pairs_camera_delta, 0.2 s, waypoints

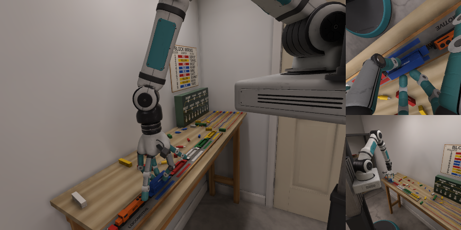R -45 193 563, 12 96 24, -85 -2 52, 26, tips 0 -21 146, 112 -37 129, 12 17 146, -12 17 147, -112 -36 130. Base. Camera 370, -9 -97 -24

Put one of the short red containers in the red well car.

position x=-2 y=-13 z=+0 grip=+1 thumb thumb_x=+0 thumb_y=+0 thumb_z=+0 index index_x=+0 index_y=+0 index_z=+0 middle middle_x=+0 middle_y=+0 middle_z=+0 ring ring_x=+0 ring_y=+0 ring_z=-1 little little_x=+0 little_y=+0 little_z=+0 | base forward=+0 left=+0 turn_left=+0.0
